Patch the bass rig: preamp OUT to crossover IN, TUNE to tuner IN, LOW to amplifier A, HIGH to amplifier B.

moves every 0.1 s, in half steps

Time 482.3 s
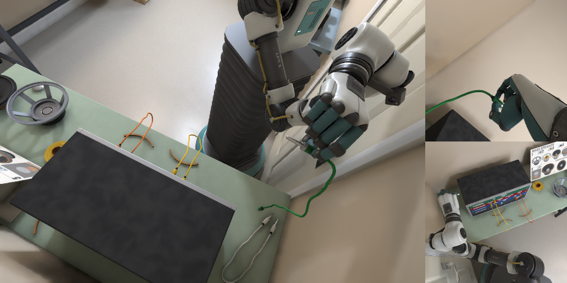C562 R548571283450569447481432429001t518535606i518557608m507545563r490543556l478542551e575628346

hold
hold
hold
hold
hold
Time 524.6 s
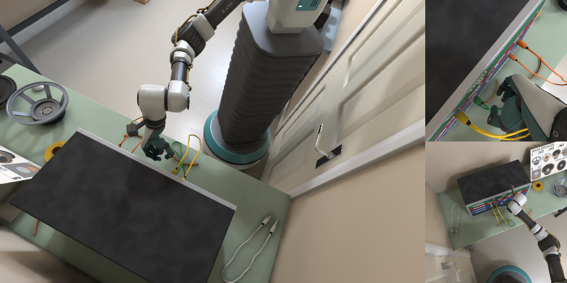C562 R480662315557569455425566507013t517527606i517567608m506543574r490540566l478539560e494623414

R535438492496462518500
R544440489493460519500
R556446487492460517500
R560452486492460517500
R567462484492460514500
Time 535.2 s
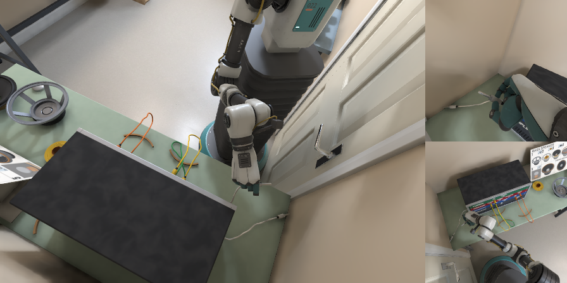C562 R552652293538589476491478403000t518536606i519558608m506545563r490543556l478542551e531655397

R470436538508536474500
R470444538509536476500
R470454538509536476500
R468462536511536477500
R466470536511536477500
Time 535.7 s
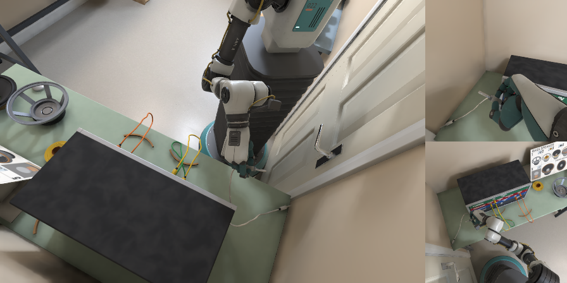C562 R544639302549582468457491410000t518536606i519558608m506545563r490543556l478542551e522654400

R464478535511538480500
R464486535512538481500
R463492534512540484500
R460500534512540484500
R456506532512540487500
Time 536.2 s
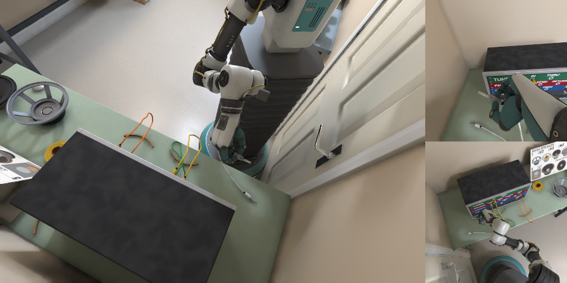C562 R534637309549577460431507428000t518536606i519558608m506545563r490543556l478542551e514653404

R451514534512540490500
R450518532511540491500
R449522534513542493500i505477482
R446526534511542494500
R443530534511542497500
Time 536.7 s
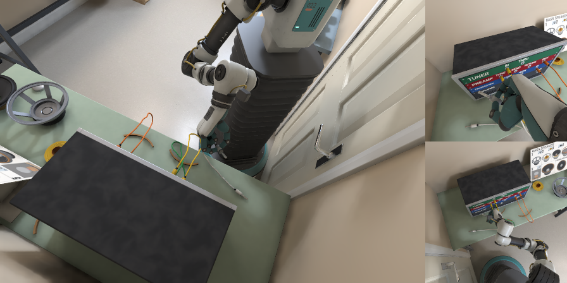C562 R521643317540578452412518456000t518536606i519558608m506545563r490543556l478542551e502648412

R440532534511542500500
R437534534510544501500
R434536534510544504500
R433538536509544505500
R427538536509544508500
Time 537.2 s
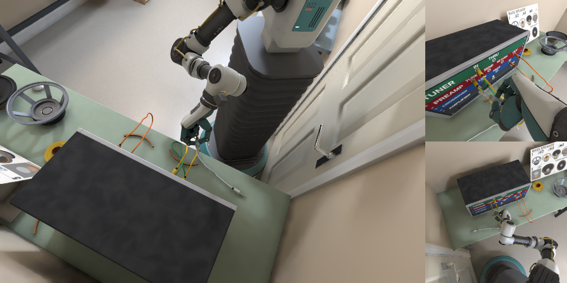C562 R504651325521582447402518491000t518536606i519558608m506545563r490543556l478542551e492642419

R425542536507542510500
R420546535507542510500
R416554531507542510500
R412562524507542507500
R418576508510538498500
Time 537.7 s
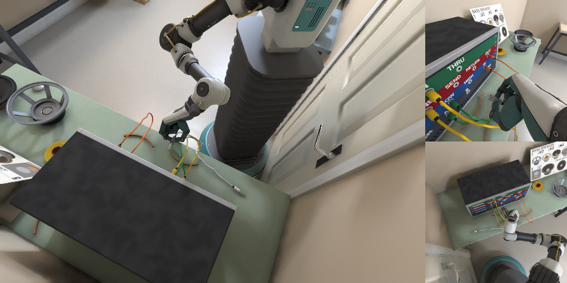C562 R483664333498586449404512525000t518536606i518558608m506545563r490543556l478542551e482632425

R430588489511532486500
R451594470508524471500
R475588457505514463500
R496574449502508460500
R510560449498504462500
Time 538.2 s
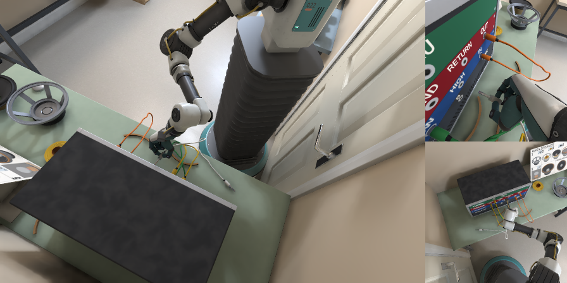C562 R475685325512588453414533539000t518536606i518558608m506545563r490543556l478542551e483634419

R519544454496504466500
R519532463495502473500
R516520471497500480500
R511512480497500486500
R507504487497500492500
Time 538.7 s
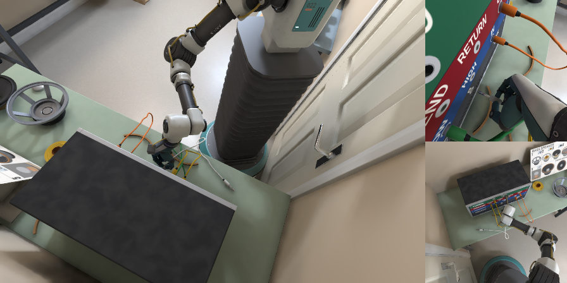C562 R479692317527582450422549539000t518536606i518558608m506545563r490543556l478542551e487637413

hold
Rt502522486i505477481
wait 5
R503498500
hold
hold
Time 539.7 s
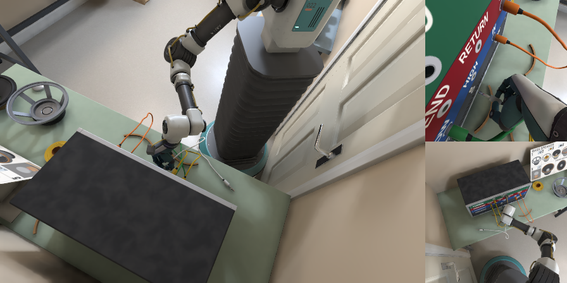C562 R479692317528582450423550539000t518536606i519558608m506545563r490543556l478542551e487637412

hold
R500496494
R497496489
R495494485
R494496486
R495494487
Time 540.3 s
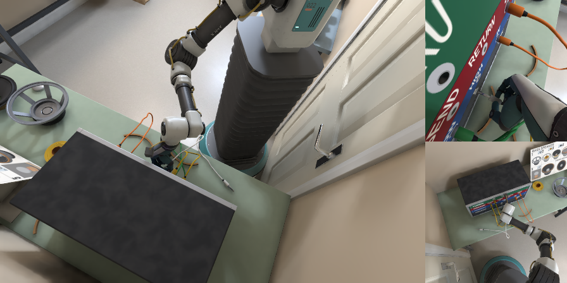C562 R478692314528582450423550539000t518536606i519558608m506545563r490543556l478542551e488638410

R494494489499500501500
R496492493493504504500
R496490496487506507500
R499492499483508509500
R497490500483508509500
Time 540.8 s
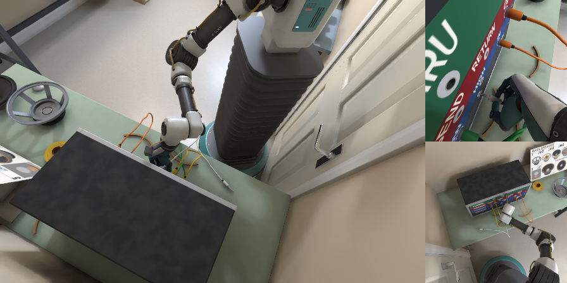C562 R476691313523580444422550538000t517536606i519558608m506545563r490543556l478542551e488638411

R499490499486506506500
hold
hold
hold
R498492493
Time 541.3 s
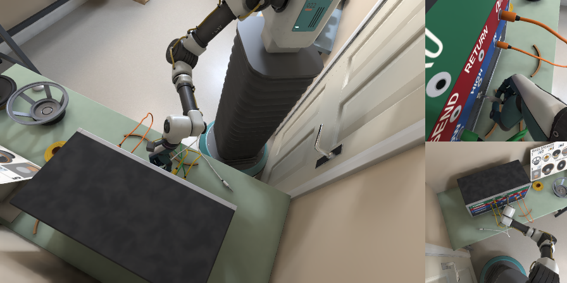C562 R476690312520577439422550537001t517536606i518558608m506545563r490543556l478542551e488639413

R495492490
R493492485
R494492483
R492492479
R492492476
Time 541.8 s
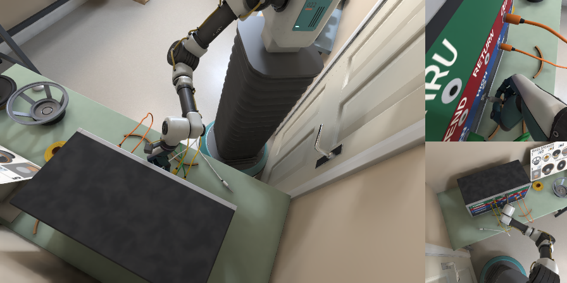C562 R474690310520577439422550537001t516536606i519558608m506545563r490543556l478542551e489639411

R494496480
hold
Rt506522486i505477480
hold
hold
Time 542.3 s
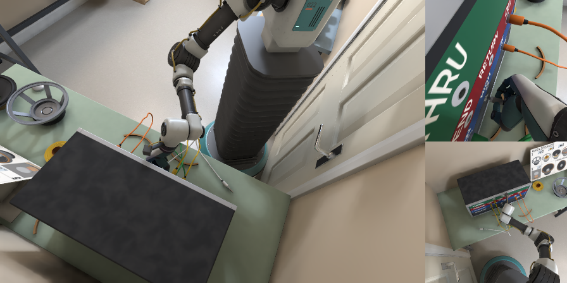C562 R474690309520577439422550537001t515536606i519558608m506545563r490543556l478542551e490639409

hold
hold
hold
hold
hold
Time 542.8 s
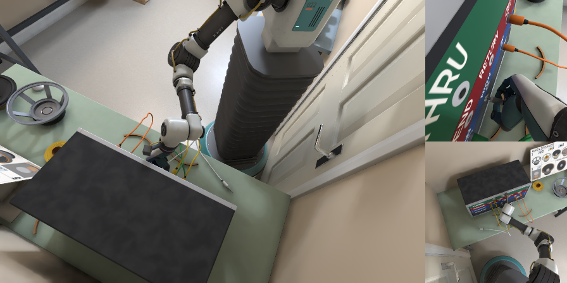C562 R474690309520577439422550537001t515536606i519558608m506545563r490543556l478542551e490639409

hold
hold
hold
Rt507523487i506477480
R501496496t504513494i503485490
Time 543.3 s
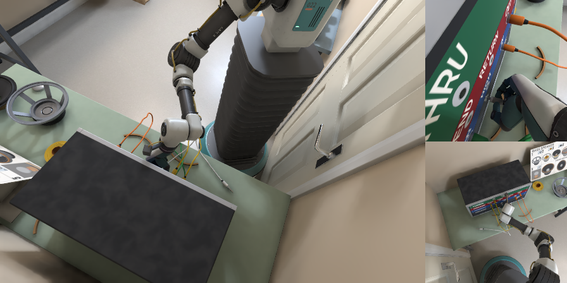C562 R474690309520577439422550537001t515536606i518558608m506545563r490543556l478542551e490639409

R501496499t500501499i500498499
R504498504t500498500i500502500
R507498507t500496501i500504500
R510500512t501493501i500507499m500499502r500499502l500499501
R513502521t501493501i499507499m500499506l500498504
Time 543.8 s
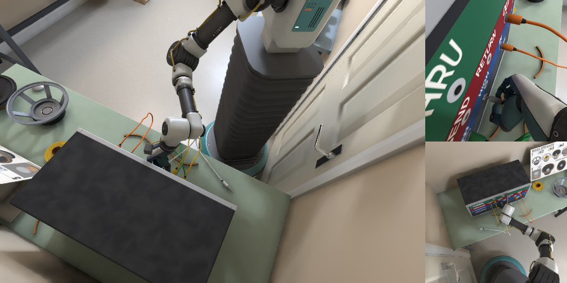C562 R475690310520576439422550537009t515530607i518563608m506544564r490542557l478541551e489639411

R515500525t502497500i499504500r500498506l501497504
R513500524i500501500m500500506r500500504l501499505
R510498515t501502499i500499500m500500506r500499503
R506498508r500500502l500500503
Rr500500502
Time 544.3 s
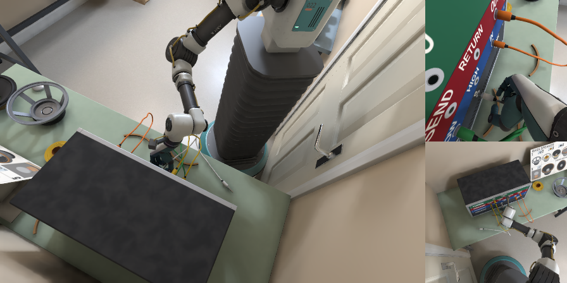C562 R477690314520577439422550537011t517529606i518565608m506544573r490541563l478539558e488638415

Rr500500502l500500502
R503498500t501504500i501495500m500500501r500499503l501500502
hold
Ri500495500
Rt500502500i500495500
Rt500502500
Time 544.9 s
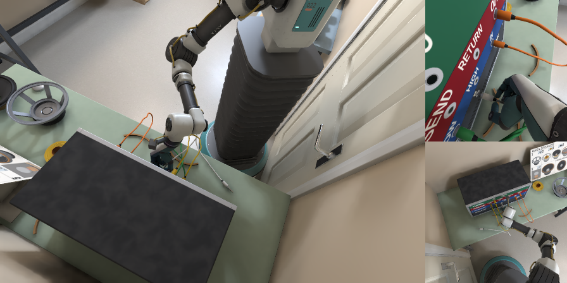C562 R477690314520577439422550537004t518533606i518560608m506544574r490540566l479539560e488638415

Rt500499500i500499500
Rt500503498i501495497m500500499r500500499l500500499
Rt500502500i500499500m500500501r500501500l500499500
Rt500503499i501496498m500500499l500500499
Rt501508496i502491496m500500497r500501498l500500498
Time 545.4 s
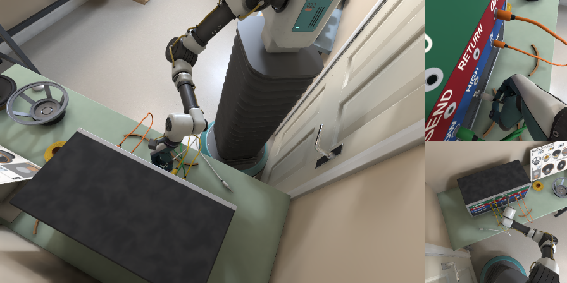C562 R477690314520577439422550537000t518536606i519556607m506543574r490541566l479539559e488638415

Rt501509495i502490495r500500497l501500497
R500496497t501507497i501493497m500500497l501501497
R498496493t500504498i500495498m500500497r500500497
R498496487t500502499i500497499m500500497r500500497l500500498
R495498482m500500497l500500498
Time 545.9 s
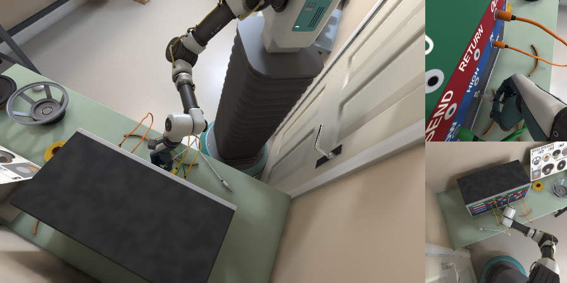C562 R477690314520577439422550537000t517537605i519554607m506544569r490541561l479540556e488638414

R494498478m500500497r500501497
R492496473t501503500l500501498
R489494468t501502500i500498500m500501498
R491498469
R492496471500500500500m500500501
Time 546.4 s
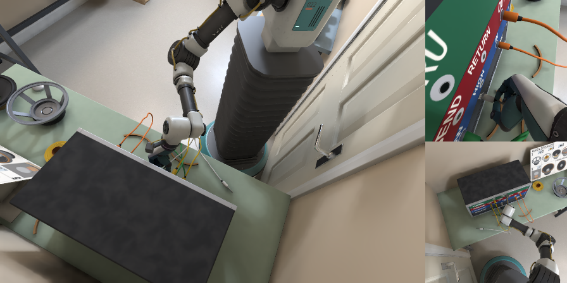C562 R475691311520577439422550538000t516536605i519554606m506544565r490542559l479540553e490640411

R492494471r500500501l500500501
Rt502503500m500500501r499500500
R494494475t502504499i501497500m500501498r499501499l500501499
R498494484i501496500r500501498
R501494493t502505499m500500497r500501498l500501498
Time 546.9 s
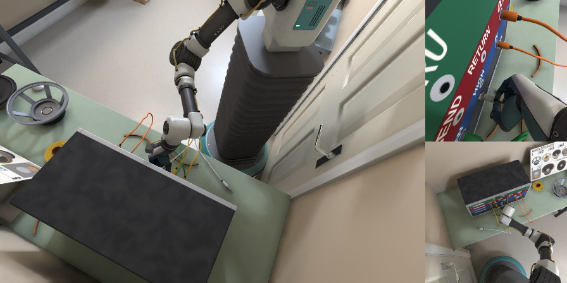C562 R475691311519577439422550538000t516536605i520554606m506545565r490542558l478541553e491640411

R503494497m500500498r500501498
R504494496t502504499i500497499m500500499r500500499
R504494496t501499500i499503500m500499504r500498502l500500501
Rt501493501i498510501m500499509r500499504l501498505
R504496496t501491503i498512502m500500507r500498508l501498507
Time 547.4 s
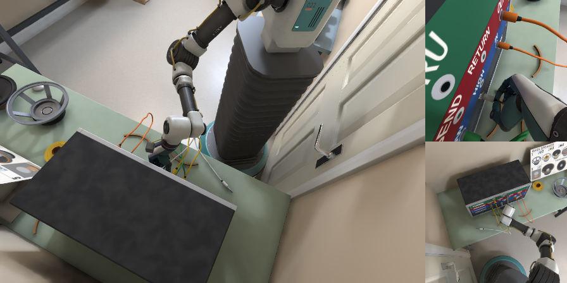C562 R476690311520577439422550538000t517535605i519557606m506544567r490541559l478541553e489639412

Rt500490503i498512502m500500505
Rt500496501i499506501m500500502r500499505l500499504
Rt500499499i500502500m500500503
Ri500499500
hold
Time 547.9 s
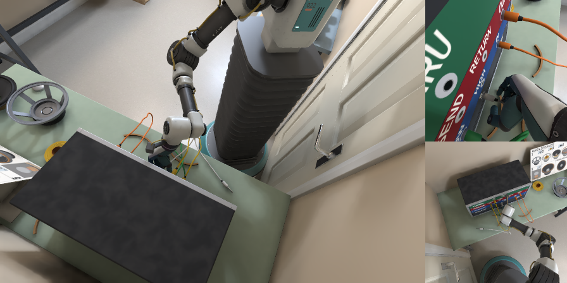C562 R476690311520577439422550538014t517527607i517568608m506544573r490540566l478539560e489639412

hold
hold
R502492507
R500488514
R501478525
R501472531501498501500
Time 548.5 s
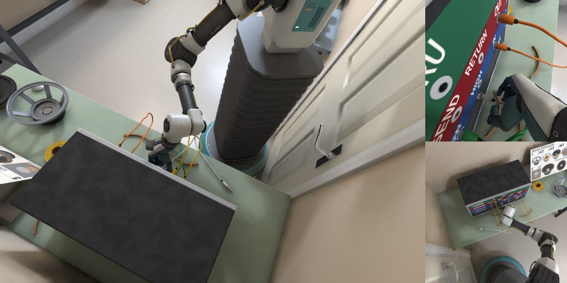C562 R476689313520577439422550538013t517527606i517567608m506544574r490540566l478539560e486637414

R496458524505492510500
R492448512506484520500
R492436500508476527500
R494428497508472529500
R501422496509470531500
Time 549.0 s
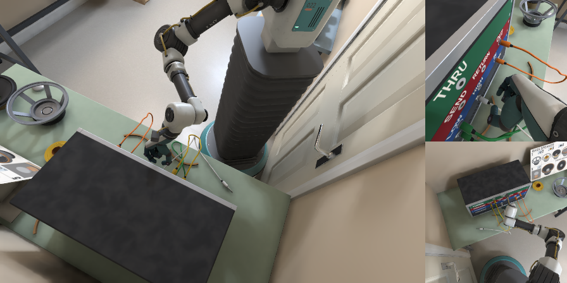C562 R474677317516582445411536528013t517527606i517567608m506544574r490540566l478539560e478628416

R504422496508470532500
R510422495508470532500
R514424497506470531500
R523426497506468528500
R531434496506468525500
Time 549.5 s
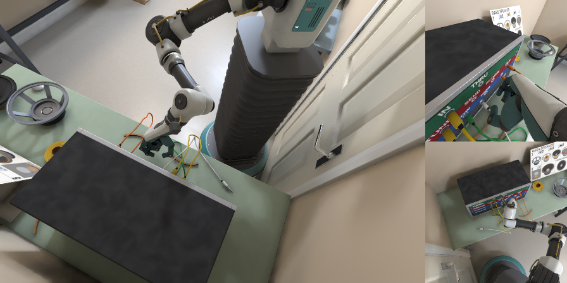C562 R475660316507588453401511506013t517527606i517567608m506544574r490540566l478539560e472619414

R538446498505470521500
R542458499502474516500
R537472499502478510500
R528480499502484507500
R517488500
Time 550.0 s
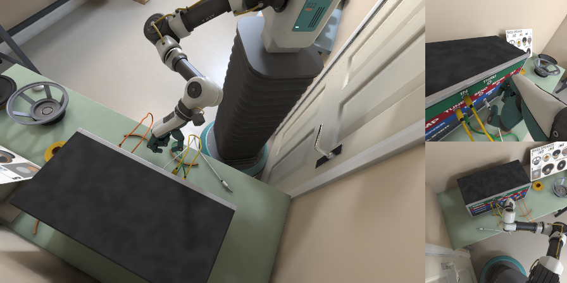C562 R483651316505590457401499486013t517527606i517567608m506544574r490540566l478539560e472618413

R510494498499496501500
hold
hold
hold
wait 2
R506500497
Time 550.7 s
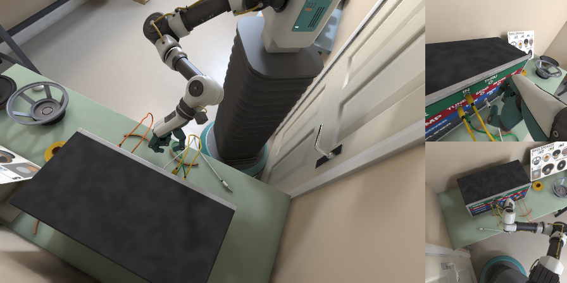C562 R484650316505590456401498484013t517527606i517567608m506544574r490540566l478539560e471617414

R507500496
hold
hold
hold
hold
B496502503
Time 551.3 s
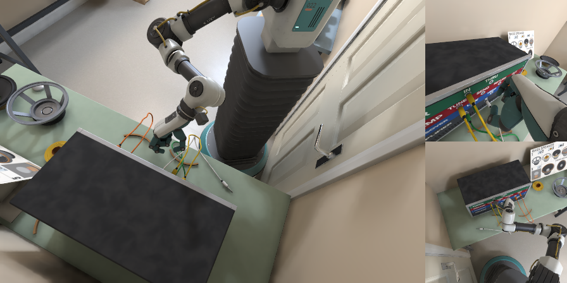C562 R484650316505590456401498484013t517527606i517567608m506544574r490540566l478539560e474622414

B486507512
B471514523
B458520533
B451523539
B450524540
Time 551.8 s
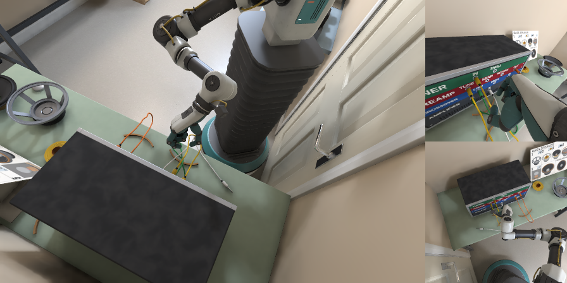C562 R499651324509590457403498476013t517527606i517567608m506544574r490540566l478539560e480621420

B457520534
B469515525
B485507513
hold
hold
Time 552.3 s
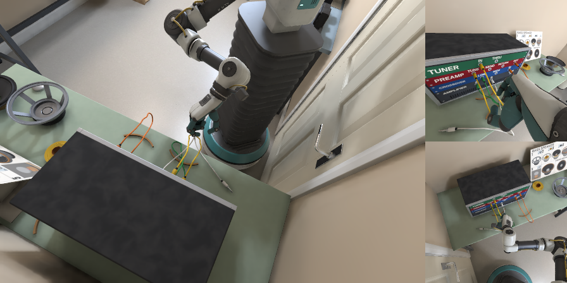C562 R511650333512590458405498469013t517527606i517567608m506544574r490540566l478539560e486623427

hold
hold
hold
R504494507500500500500
hold
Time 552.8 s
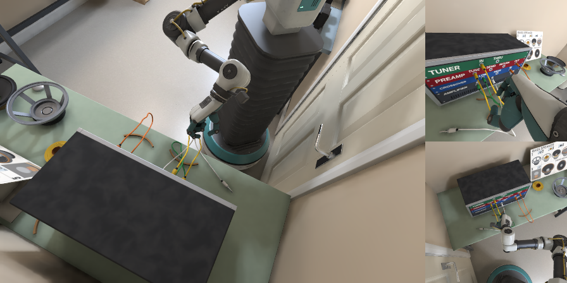C562 R511650332512590458405498469013t517527606i517567608m506544574r490540566l478539560e485622426

hold
hold
hold
hold
R515514493500492497500
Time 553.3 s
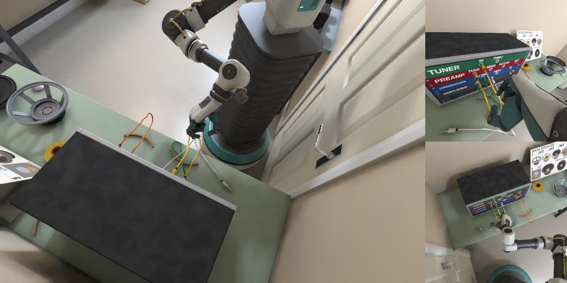C562 R511650332512590458405499469013t517527606i517567608m506544574r490540566l478539560e485621426

R528536482500486494500
R546562469500478492500
R560574460498474493500
R568582457497472494500
R571582457499474499500
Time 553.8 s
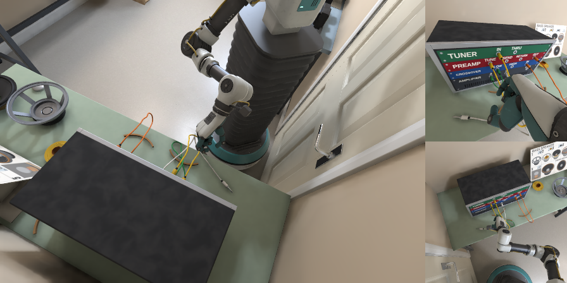C562 R521664325524589461412503453013t517527606i517567608m506544574r490540566l478539560e504642429

R571584457500474500500
R567586459500476503500
R554594463503478506500
R536596468503480508500
R513590474505482510500
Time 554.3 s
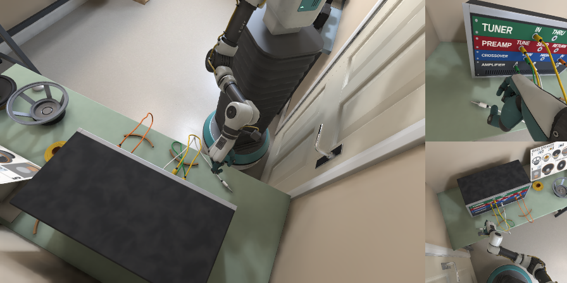C562 R534683316529590467421503439013t517527606i517567608m506544574r490540566l478539560e528654426

R497578483503486508500
R487556490502490507500
R487538496502494504500
R492520500
hold
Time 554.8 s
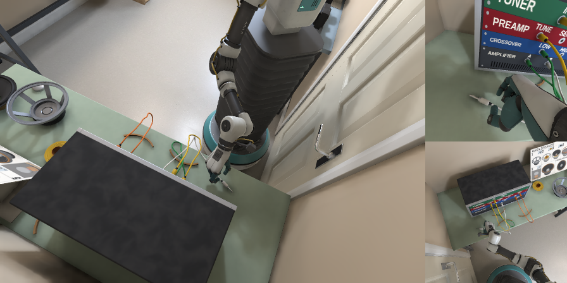C562 R533699313527592472427500431013t517527606i517567608m506544574r490540566l478539560e530654424

hold
hold
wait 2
R500496503
R499494504
hold
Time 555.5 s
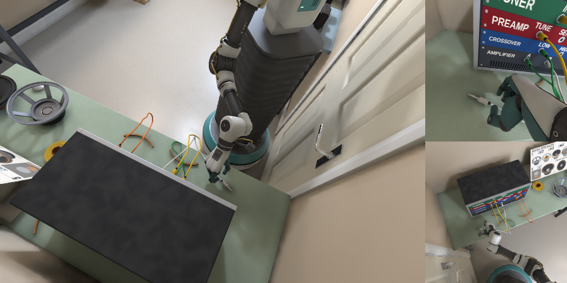C562 R533699314527592472427500431013t517527606i517567608m506544574r490540566l478539560e530654425

hold
hold
R511502491501500501500
R518508481504500504500
R526518475506500506500
R523524475506500508500
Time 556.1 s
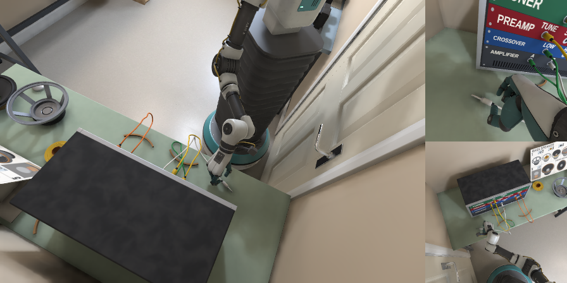C562 R535701311525593474427500431013t517527606i517567608m506544574r490540566l478539560e534654421

R518528484
R510526493
R504522501
R500516503
hold
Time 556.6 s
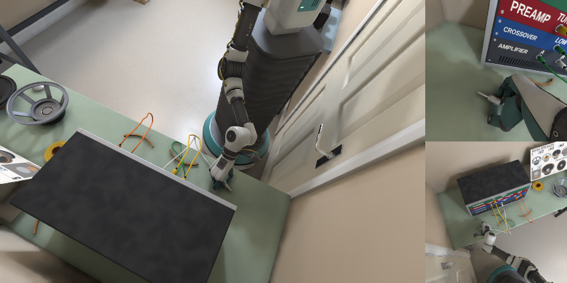C562 R537707309523594476427500431013t517527606i517567608m506544574r490540566l478539560e539654418

hold
hold
Rt500505500i501495500
hold
Ri501495500
Ri500495500
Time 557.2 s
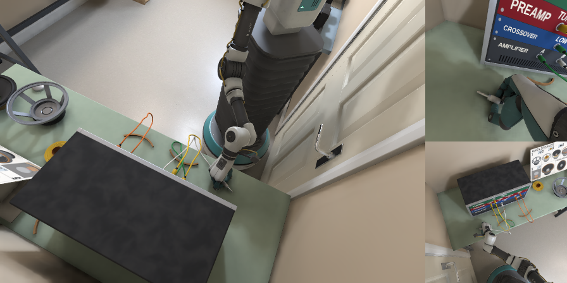C562 R537708309523594476427500431007t517531606i518563608m506544574r490540566l478539560e539654418

Rt500501500i500495500
Rt500498500i500495500
Rt500499499i500498498
Rt501505497i501495496m500500498r500500498l501500498
Rt501511495i502492495m500500497r500500497
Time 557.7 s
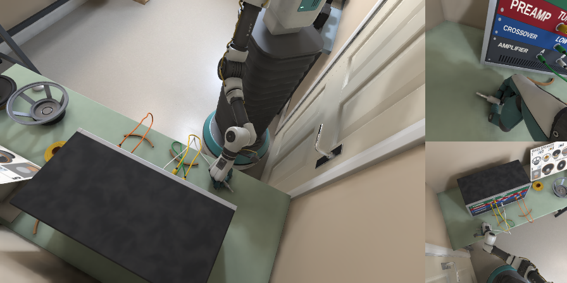C562 R537708309523594476427500431004t517531606i519557607m507544574r490540565l478539559e539654418

Rt501511495i501491495m500500497l501501497
R503494500t501511496i502490496m500500497r500500497
R503486500m500500497r500500497l501500497
R501476501m500500497l500500498
R500468503t501510495m500500497r500500497l500500498
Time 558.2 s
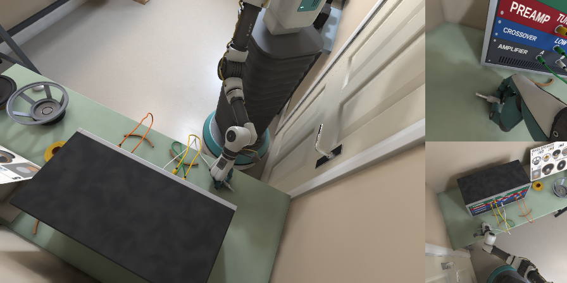C562 R537706309523594475427500431002t517534606i520557608m507544569r490540561l479539555e539654418

R500466503i501490494m500500497l500500498
R501464501
R501470501m500500497r500501498l500501498
hold
hold
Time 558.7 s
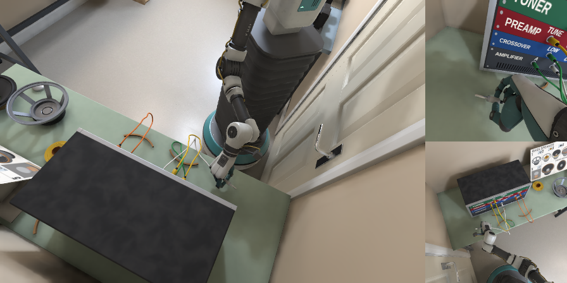C562 R537700309523594475427500431001t517534606i521557608m507544565r490540558l479540553e537654419

Rt503510494m500501498r500501499l500501499
hold
R504492504500502500500t503513493i500487493m500501500r499501499l500501499
R510476512503508497500t503520488i502481487r499502499
R520454525503516494500t504522486i503479485
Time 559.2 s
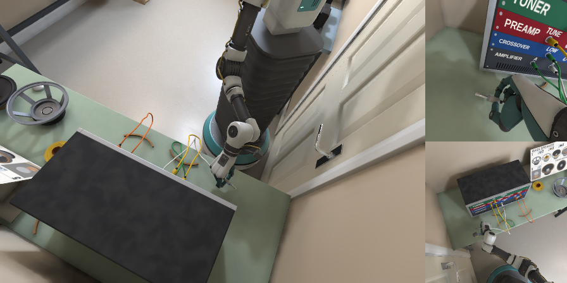C562 R537699309523594476426500433002t518535606i520556607m507545563r490542557l478542551e538654419

R525428546504524490500t504524485i503478484
R522412567504532487500i505478485m500500499
R505410582504538487500
R485422588504542487500
R464436593501544490500
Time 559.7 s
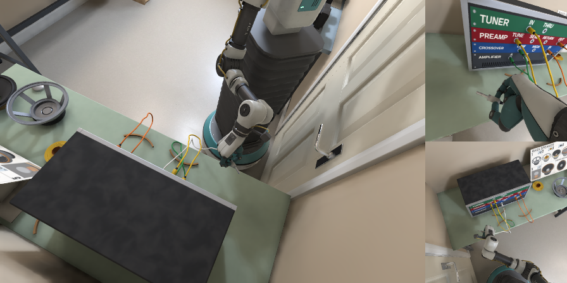C562 R540681324525593472412509454001t518535606i519556608m507545562r490543556l478542551e537656426

R447448593498544490500
R430458594497544494500
R420464590499542499500
R407468577504534507500
R398470558510526512500
